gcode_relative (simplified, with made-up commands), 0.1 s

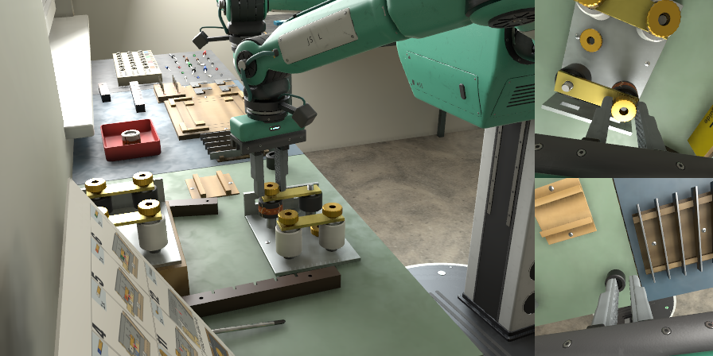R 496 -135 122, 0 1 -100, -19 -98 -1, 15. L 564 139 82, 0 1 -100, 100 9 0, 28. Base. Camera 879 964 504, -32 -85 -42, -93 37 -3

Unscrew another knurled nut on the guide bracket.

T2 G91 G1 X0.0 Y0.0 Z0.0 A0.0 B0.0 C-12.4 S40.2
